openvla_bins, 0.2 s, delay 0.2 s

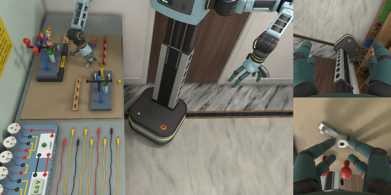R -346 -245 1547, 22 46 86, -45 -73 51, 26, tips 19 -22 131, 19 20 131, -19 21 131, -19 -21 131. L 458 -84 1146, -9 61 79, -94 21 -26, 112, tips 19 66 131, 19 -66 131, -19 -66 131, -19 66 131. Base. Camera 1139, 8 -61 -79

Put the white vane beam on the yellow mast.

128 128 128 128 128 128 34 128 128 128 128 128 128 128 126 128 128 130 128 128 128 128 128 128 128 255 128 128 128 128 128 128 128 128 128 128 128 128 128 128 128
